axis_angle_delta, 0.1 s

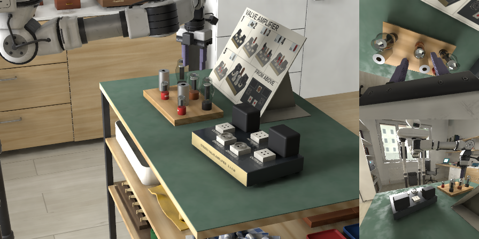R 775 259 143, 0 1 -100, 64 -77 0, 56. Base. Camera 262 -1538 773, 23 89 -41, 97 -25 0

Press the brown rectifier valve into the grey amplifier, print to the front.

position: 0.0 -0.2 -4.0; rotation: -0.79 -0.61 0.00 0.5
base: 0.0 0.0 0.0
